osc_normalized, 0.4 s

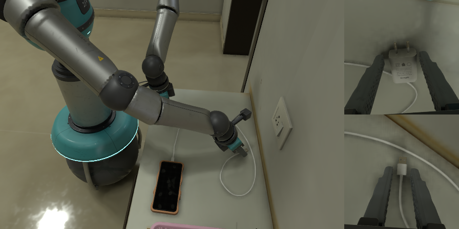R 579 -173 23, 47 29 -84, 53 -85 0, 26. L 328 -33 26, 22 6 -97, -22 97 1, 53. Camera 399 -701 714, -7 69 -72, 100 10 0

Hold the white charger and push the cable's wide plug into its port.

[0.017, 0.011, -0.039, 0.000, 0.000, 0.000, 0.35, 0.010, 0.001, -0.048, 0.000, 0.000, 0.000, -0.33]
